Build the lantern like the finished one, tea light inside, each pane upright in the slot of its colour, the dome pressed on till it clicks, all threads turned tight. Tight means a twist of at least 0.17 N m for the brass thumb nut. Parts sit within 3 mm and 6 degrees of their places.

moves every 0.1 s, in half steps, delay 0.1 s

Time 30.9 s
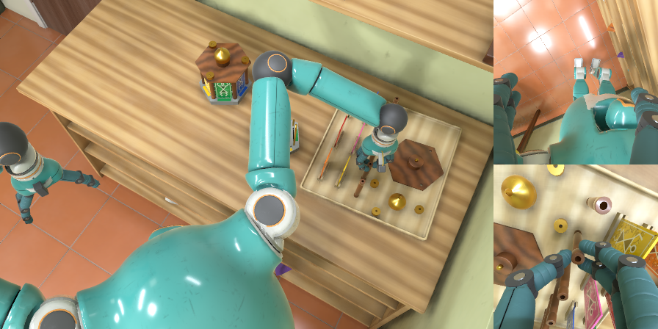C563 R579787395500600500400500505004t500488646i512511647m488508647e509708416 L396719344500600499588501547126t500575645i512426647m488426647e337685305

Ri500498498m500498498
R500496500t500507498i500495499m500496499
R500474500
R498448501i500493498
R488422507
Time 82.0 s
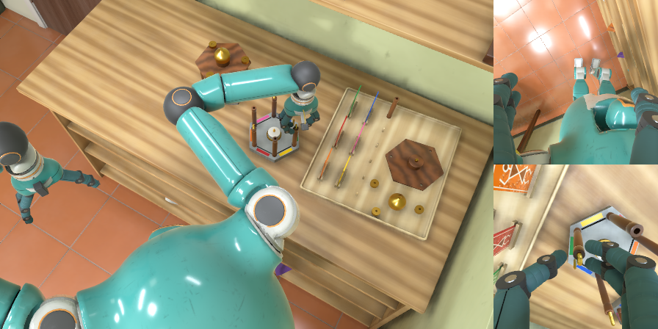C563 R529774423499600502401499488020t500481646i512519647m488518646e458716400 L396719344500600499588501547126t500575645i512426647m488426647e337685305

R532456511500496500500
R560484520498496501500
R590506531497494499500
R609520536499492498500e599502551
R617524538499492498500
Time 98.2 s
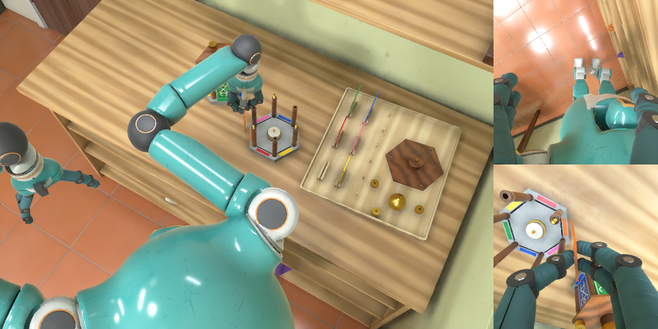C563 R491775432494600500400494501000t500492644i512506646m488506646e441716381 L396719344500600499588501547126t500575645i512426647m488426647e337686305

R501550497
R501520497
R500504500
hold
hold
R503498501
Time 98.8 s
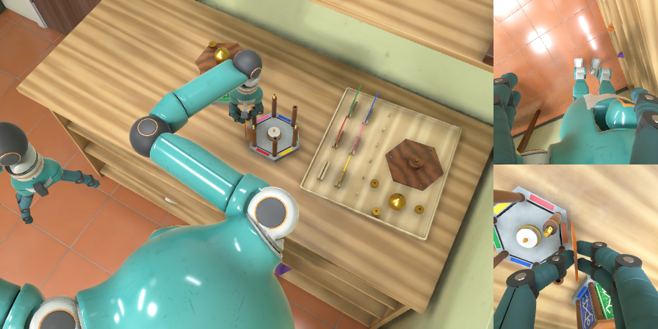C563 R491780432494600500400494501000t500492644i512506646m488506646e440720381 L396719344500600499588501547126t500575645i512426647m488426647e337685305

R507500500
R511500498503500501500
R512500497
R512500500
R512502500
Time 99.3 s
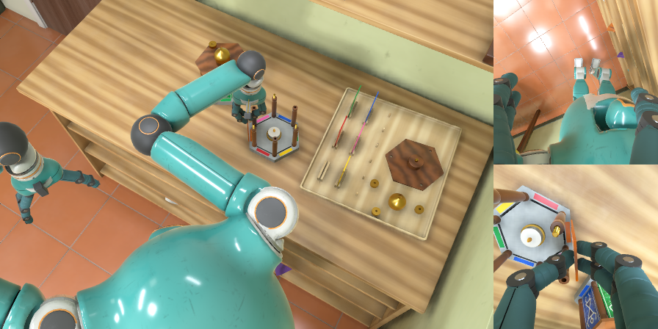C563 R494780432493600501400493501000t500492644i512506646m488506646e441720382 L396719344500600499588501547126t500575645i512426647m488426647e337686305

R512502500
R511500498
R511500498
R512500500
R509502499
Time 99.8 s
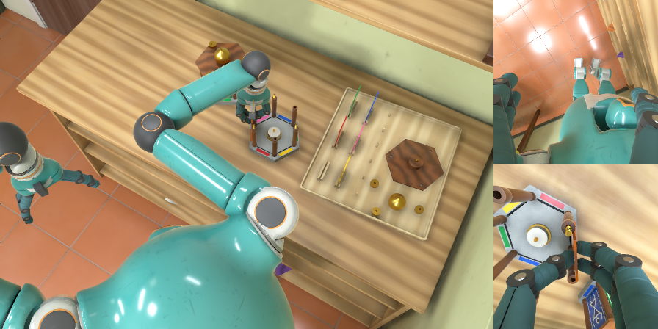C563 R497780432493600501400493501000t500492644i512506646m488506646e443720384 L396719344500600499588501547126t500575645i512426647m488426647e337686305

R504506500
R502508499
R500510500
R500510500502498499500
R500510500503496501500
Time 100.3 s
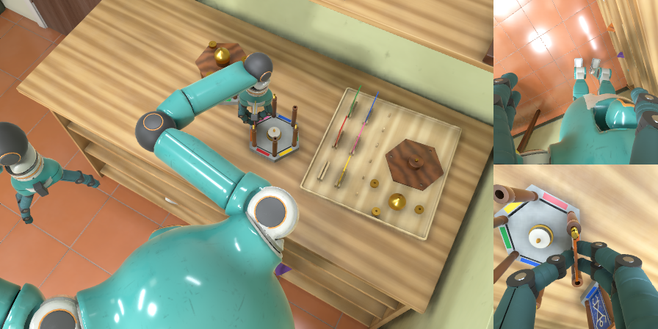C563 R498782432494600502400494501000t500492644i512506646m488506646e443721385 L396719344500600499588501547126t500575645i512426647m488426647e337686305

R500510500501494502500
R500508500500492500500
R498508501500492500500
R498506501500492500500
R500506500500494500500
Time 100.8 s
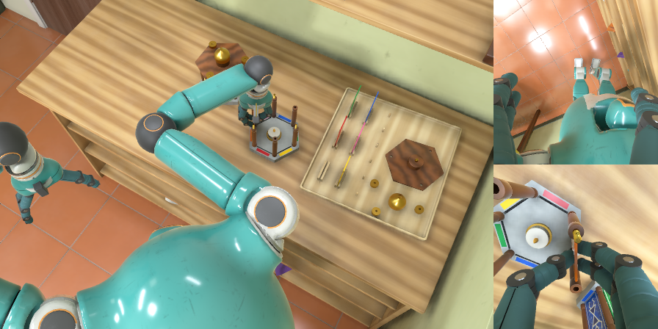C563 R498784432493600502400493494000t500492644i512507646m488506646e443722385 L396719344500600499588501547126t500575645i512426647m488426647e337686305

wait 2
Rt500515492i500487494m500488494
Rt500505498i500495498m500496498
Rt500499500i500501500m500501500
Rt500498500i500502500m500502500
Rt500497500i500503500m500503500
Rt500496500i500504500m500504500
Rt500494500i500505500m500506500
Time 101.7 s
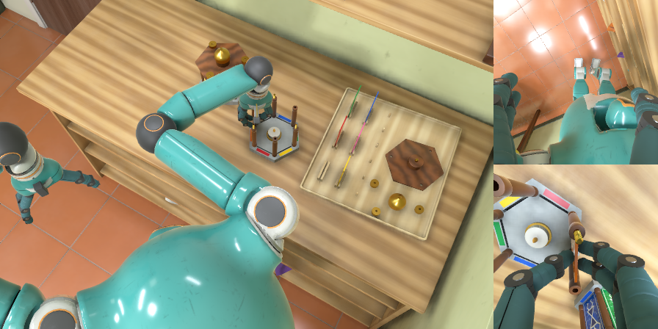C563 R498785432493600501400493493004t500489645i512511646m488509646e443723385 L396719344500600499588501547126t500575645i512426647m488426647e337686305

Rt500496500
Rt500497500i500503500m500504500
Rt500499501
R500498500500502500500
R500498500500508500500
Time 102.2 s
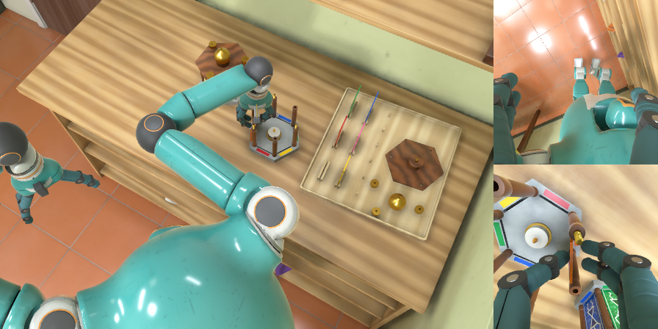C563 R498785432493600502400493494013t500484645i512515646m488514646e443723385 L396719344500600499588501547126t500575645i512426647m488426647e337686305

R500496500500514500500
R500496500500512500500
hold
hold
Rt500504500i500496500m500497500
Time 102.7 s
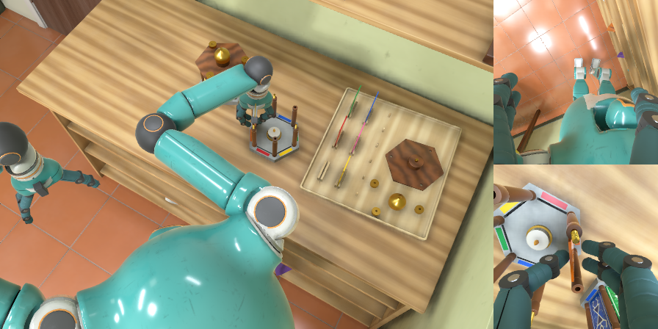C563 R498784432493600502400493501013t500484646i512515646m488515646e443722385 L396719344500600499588501547126t500575645i512426647m488426647e337686305

Rt500505500m500496500
Rt500505500i500495500
Rt500505500i500495500m500496500
Rt500505500i500495500m500496500
Rt500505500i500495500m500496500
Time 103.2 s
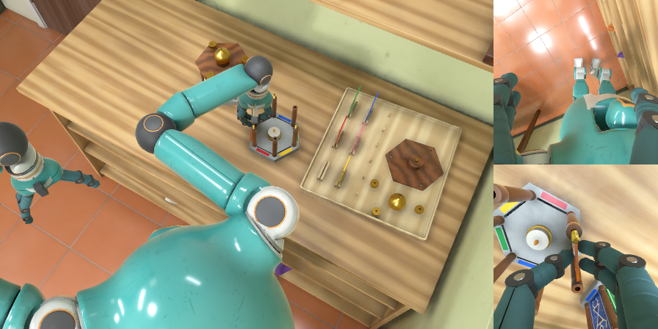C563 R498784432493600502400493501001t500491646i512509647m488510646e443722385 L396719344500600499588501547126t500575645i512426647m488426647e337686305

Rt500501500i500499500m500496501
R500502500500496500500t500505497i500496498m500497499
R500504500500492500500t500516492i500488494m500490495
R500506500500490500500t500525485i500481490m500483490
R500506500500490500500t500526484i500479489m500481490
hold
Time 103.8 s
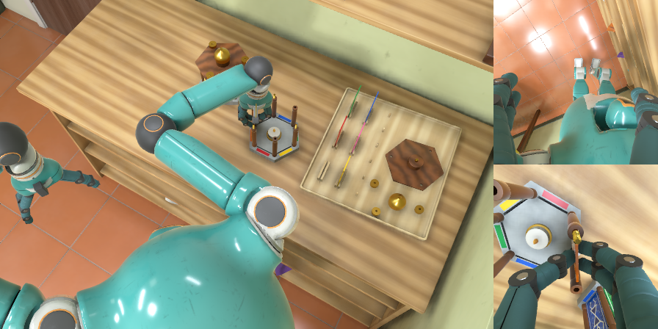C563 R498785432493600502400493494000t500494645i512508646m488507646e443723385 L396719344500600499588501547126t500575645i512426647m488426647e337685305

hold
R500500500i500478489
Rt500524485
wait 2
Rt500521488i500481491m500485492
Rt500509496i500492497m500493497
Rt500499500i500501500m500501500
Rt500498500i500502500m500502500
Rt500497500i500503500m500503500
Rt500497500i500503500m500504500
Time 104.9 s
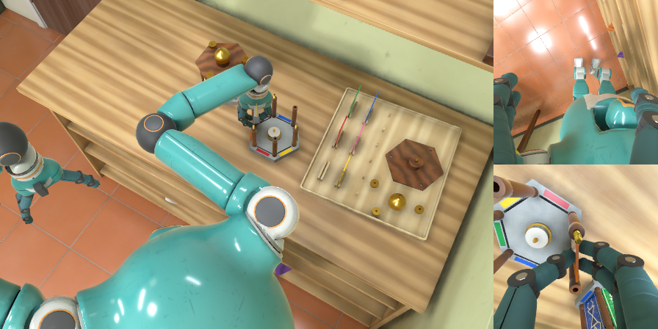C563 R498784432493600502400493494003t500490645i512511647m488510646e443723385 L396719344500600499588501547126t500575645i512426647m488426647e337686305

Rt500494500i500505500m500506500
Rm500504500
Rt500496500
Ri500501500m500501501
hold
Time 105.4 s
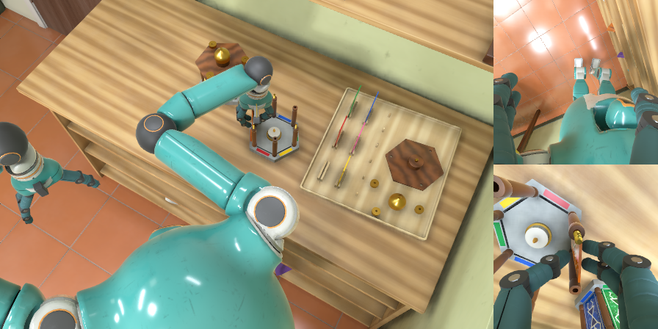C563 R498785432493600502400493494012t500485645i512515647m488514646e443723385 L396719344500600499588501547126t500575645i512426647m488426647e337686305

R500500500500506500500
R500498500500514500500t500499500
R500498500500512500500
R500498500500506500500
hold
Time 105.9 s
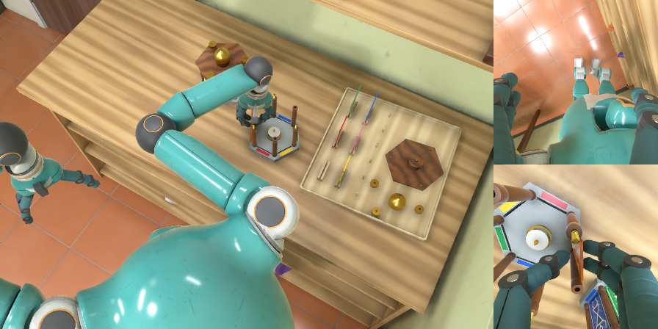C563 R498784432493600502400493501014t500484645i512515647m488515647e443723385 L396719344500600499588501547126t500575645i512426647m488426647e337686305

hold
Rt500502500i500497500m500497500
Rt500504500i500494500m500494500
hold
Rt500504501i500494500m500494500
Rt500504501i500494500m500494500
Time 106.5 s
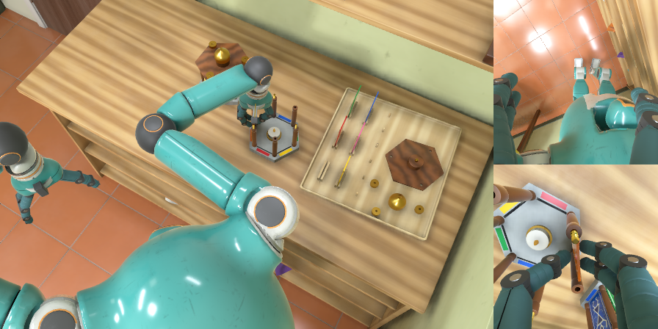C563 R498784432493600502400493501004t500488645i512510647m488509647e443723385 L396719344500600499588501547126t500575645i512426647m488426647e337686305

Rt500505500i500494500
hold
R500502500500496500500t500509495i500494496m500493496
R500504500500492500500t500519490i500486492m500485492
R500504500500490500500t500527483i500480488m500479488
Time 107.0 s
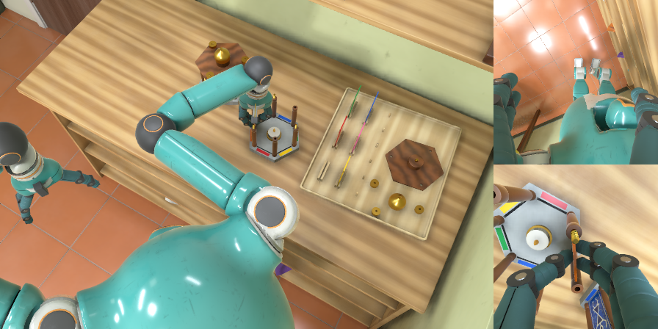C563 R498784432493600502400493498000t500491645i512506646m488505647e443723385 L396719344500600499588501547126t500575645i512426647m488426647e337686305

R500504500500490500500
Rt500525485i500480489
R500504500i500479489
R501504502497498499500
hold
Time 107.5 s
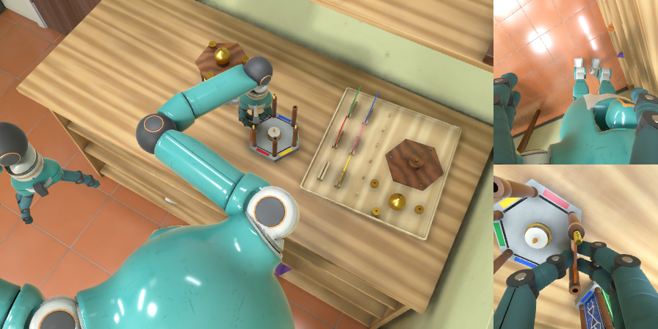C563 R498785432493600502400493494000t500492645i512506646m488505646e443723385 L396719344500600499588501547126t500575645i512426647m488426647e337685305

R500504500500500500500
R500504500
R500500500
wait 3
Rt500523486i500480489m500482490
Rt500512495i500490496m500491496
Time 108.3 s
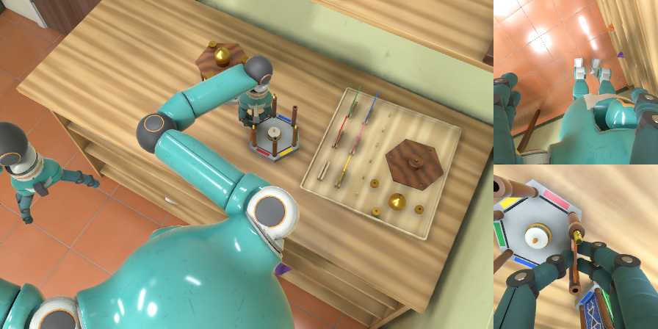C563 R498784432493600501400493493000t500491645i512507647m488505646e443723385 L396719344500600499588501547126t500575645i512426647m488426647e337686305

Rt500499500i500500501m500500501
Rt500498500i500502500m500502500
Rt500497500i500503500m500503500
Rt500497499i500504499m500504499
Rt500494500i500507500m500508500
Rt500496500i500506500
hold
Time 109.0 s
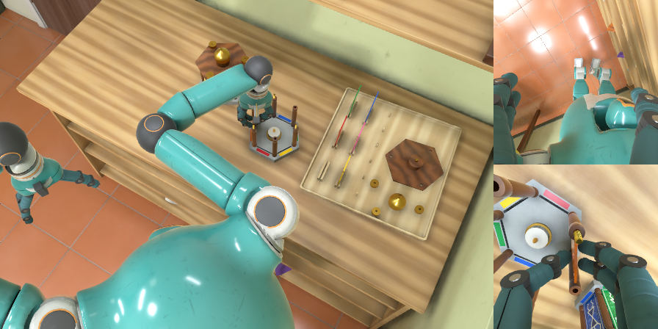C563 R498785432493600501400493493012t500484645i512514647m488513646e443723385 L396719344500600499588501547126t500575645i512426647m488426647e337686305

hold
hold
R500500500500506500500
R500498500500514500500
R500496500500512500500
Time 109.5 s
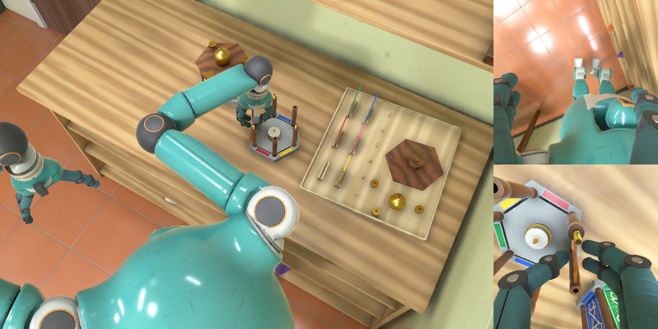C563 R498784432493600501400493499013t500484645i512515647m488515647e443723385 L396719344500600499588501547126t500575645i512426647m488426647e337686305

R500498500500506500500
hold
hold
R500496500
R500476500
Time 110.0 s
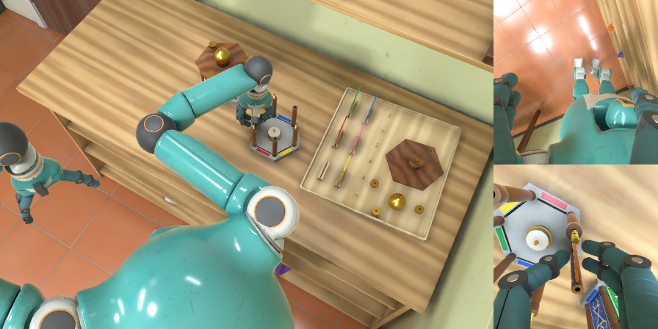C563 R498784432493600501400493501013t500484645i512515647m488515647e443723385 L396719344500600499588501547126t500575645i512426647m488426647e337686305

R503452501
R512440500500504500500
R522440499499508498500
R546460496499512498500
R571482496499514498500
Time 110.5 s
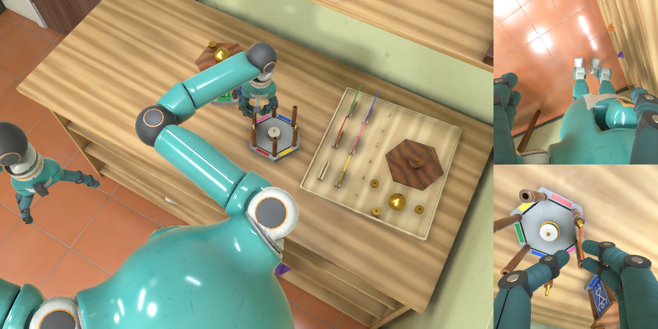C563 R505770431494600502400494508013t500484645i512515647m488515647e445715387 L396719344500600499588501547126t500575645i512426647m488426647e337685305

R598494494498518497500e554488554
R616496493500522496500e568488562
R624500490500522496500
R624506490498522497500
R622508491498522497500
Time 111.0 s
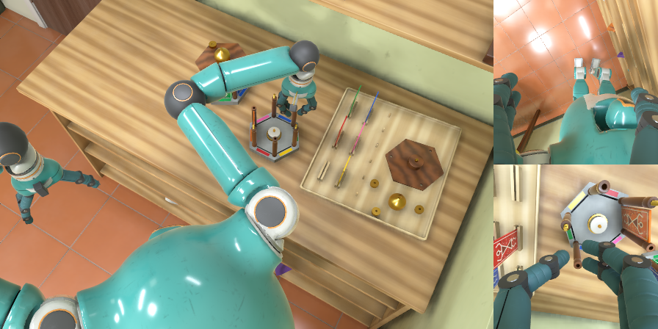C563 R537770429497600501404497528013t500484645i512515647m488515647e465714404 L396719344500600499588501547126t500575645i512426647m488426647e337686305

R620516491498522497500
R611518491500520496500
R599518491500518496500
R569516495499514498500
R537514497499508498500
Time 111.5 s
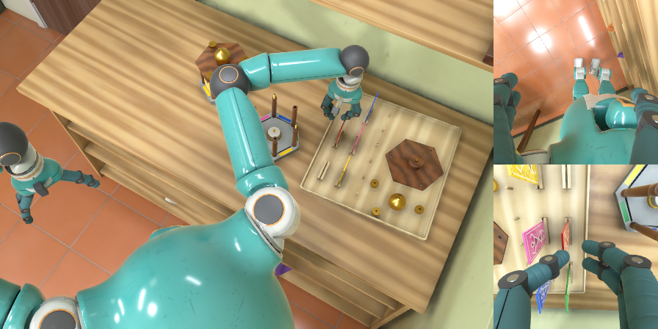C563 R562775428499600500410499543014t500484645i512515647m488515647e487717414 L396719344500600499588501547126t500575645i512426647m488426647e337686305

R513508499
hold
hold
hold
R500510500
R497520499500502500500
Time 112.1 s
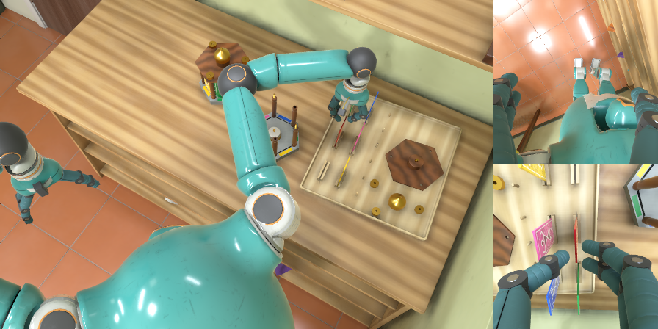C563 R563776427500600500410500543014t500484645i512515647m488515647e489718415 L396719344500600499588501547126t500575645i512426647m488426647e337686305

R497532499
R500538500
R502534499
R500524500
R499512498
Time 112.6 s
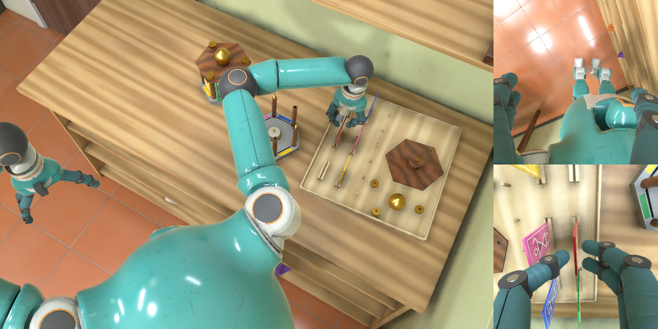C563 R563785427500600500410500544014t500484645i512515647m488515647e489723415 L396719344500600499588501547126t500575645i512426647m488426647e337686305

hold
hold
hold
Rt500504500i500495500m500495500
hold
Ri500495500m500495500
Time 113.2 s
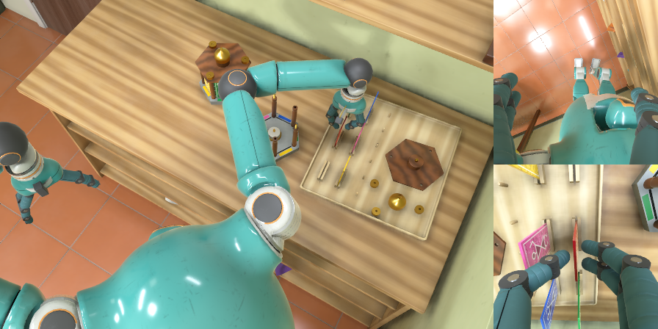C563 R562785427500600500410500544008t500487645i512512647m488512647e488723415 L396719344500600499588501547126t500575645i512426647m488426647e337686305

Rt500504501i500494500m500495500
Rt500504501i500494500m500495500
Rt500504500i500494500m500495500
Rt500501499i500499499m500499499
Rt500510495i500493496m500494497
Rt500518490i500487493m500488493
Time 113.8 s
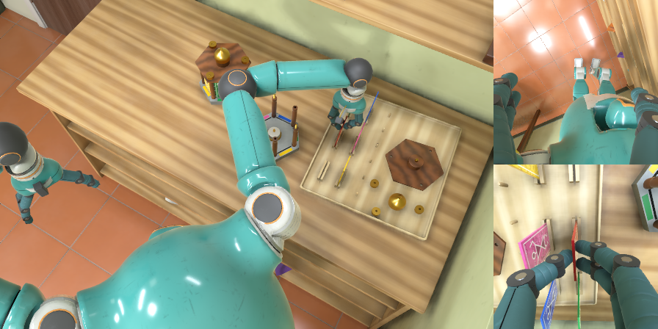C563 R562785427500600500410500544000t500490646i512507647m488507646e488723415 L396719344500600499588501547126t500575645i512426647m488426647e337686305

Rt500523487i500483491m500483491
R501486502
R501464502m500484492
R492444498500492500500
R475430493501476502500
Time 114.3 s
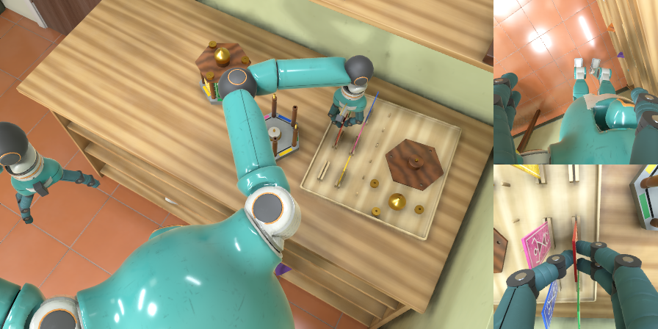C563 R562778427500600500409500542000t500492644i512506646m488506646e488719415 L396719344500600499588501547126t500575645i512426647m488426647e337686305

R453424490501458502500e457446481
R429422486501444502500e436442470
R414422483499434503500e426440460
R410422481499432503500
R415426480499434503500
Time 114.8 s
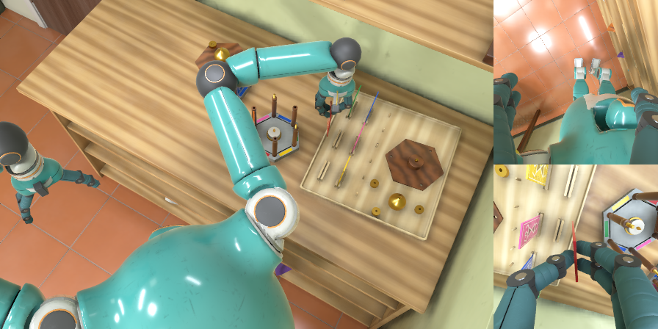C563 R545759424498600500400498497000t500492644i512506646m488506646e471704406 L396719344500600499588501547126t500575645i512426647m488426647e337685305

R418430483498440504500
R425450486497446502500
R429480486498454501500
R421504483499452503500
R403518480498442504500
